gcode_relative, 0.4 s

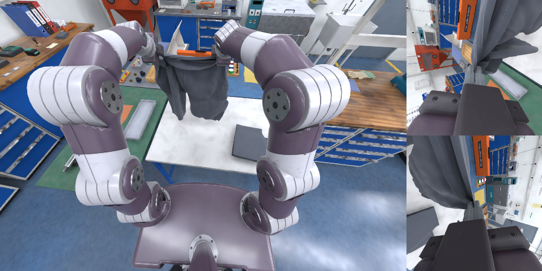R 619 -46 1391, 79 -1 -61, 61 0 79, 3. L 617 227 1389, 79 1 -62, -62 0 -79, 6. Base. Camera 13 4 1693, 55 3 -84, 5 -100 0

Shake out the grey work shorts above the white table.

T1 G91 G1 X13.7 Y0.5 Z29.0 A0.1 B-2.1 C0.1 S1.1
T2 G91 G1 X13.5 Y1.1 Z28.9 A0.1 B-2.3 C-0.1 S4.1
